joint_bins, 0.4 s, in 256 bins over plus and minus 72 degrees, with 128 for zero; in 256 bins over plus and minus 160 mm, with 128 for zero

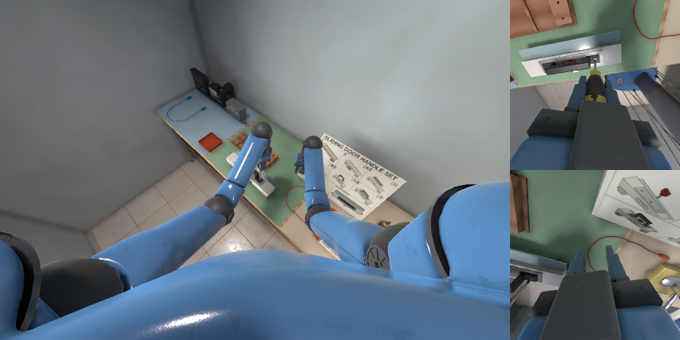R joints 10 18 80 0 -99 9, 541 -300 893, 0 0 -100, -33 -94 0, 40. L joints -33 33 75 0 -109 -38, 537 -77 998, 0 0 -100, -94 -33 0, 33. Torso joints 774. Base. Camera 98 -7 1684, 51 -5 -86, -10 -100 0

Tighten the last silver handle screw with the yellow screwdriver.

128 128 128 128 128 128 109 128 128 128 128 128 213 62 128 128 128 128
